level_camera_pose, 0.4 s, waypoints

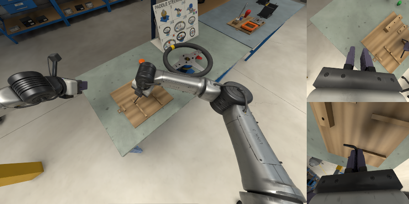R -68 480 299, -23 97 11, 83 25 -49, 4. L -330 383 284, 14 76 63, 98 0 -21, 19. Base. Head 0 63. Camera 566, 0 89 45, 100 0 0
R483620325477597511583525451004 L418596321514576563598500479019 B500500500 E500500

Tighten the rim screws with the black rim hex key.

R469630316468589533559546433000
